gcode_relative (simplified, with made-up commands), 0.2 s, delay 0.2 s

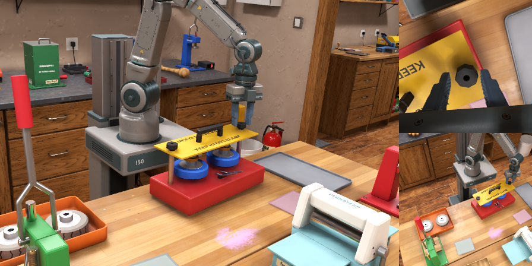R 416 158 191, 1 0 -100, 23 97 0, 41. Base. Camera 1319 -788 599, -72 61 -33, 63 77 7

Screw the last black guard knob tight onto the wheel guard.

G91 G1 X-0.4 Y-0.4 Z-0.3 A0.0 B0.1 C0.8 S40.7
